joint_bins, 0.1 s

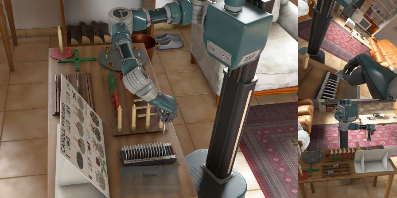R joints 87 20 -98 90 128 -74 -84, 410 78 193, -5 3 -100, -82 56 6, 0, tips 15 39 124, 24 54 125, 6 52 125, -11 43 56, -22 42 51. Torso joints 709. Base. Camera 1135 878 1155, -48 -61 -63, -80 59 5

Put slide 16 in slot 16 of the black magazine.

123 124 124 122 126 129 121 0 128 128 128 128 128 128 128 128 128 128 128 128 128 128 128 128 128 128 128
